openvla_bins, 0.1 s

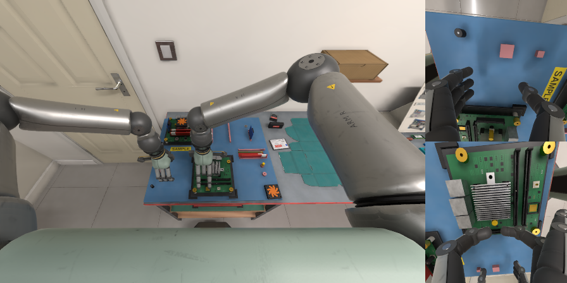R -37 118 669, 1 60 80, 1 80 -60, 14, tips 0 -16 129, 23 100 131, 0 15 130, -23 100 131. L -211 134 689, 5 58 81, -2 -81 58, 82, tips 0 51 145, 23 -49 146, 0 -49 146, -23 -49 146. Base. Head 0 54. Camera 697, 0 -58 -81

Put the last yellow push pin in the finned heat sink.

128 128 128 128 128 128 30 128 128 128 128 128 128 128 128 128 128 129 128 128 128 128 128 128 128 167 128 128 128 128 128 128 128 128 128 128 128 128 128 128 128 128 128
